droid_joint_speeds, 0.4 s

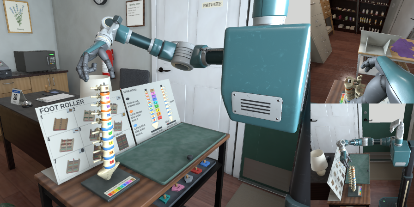R joints 85 8 -61 58 111 -88 -16, 544 132 410, -47 11 -87, 20 98 1, 81, tips 15 -2 124, 23 95 126, 6 93 125, -10 40 66, -22 39 59. Torso joints 743. Base. Camera -90 606 522, 61 -75 -27, -78 -63 -1

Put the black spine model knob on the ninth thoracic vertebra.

[0.10, 0.04, 0.00, -0.14, 0.04, -0.10, -0.13, 0.55, 0.000, 0.041, 0.000, 0.000, -0.043, 0.000, 0.000, -0.041, 0.000, 0.000, 0.000, 0.000, 0.000, 0.000, 0.000, 0.001, 0.000, 0.000, 0.000]
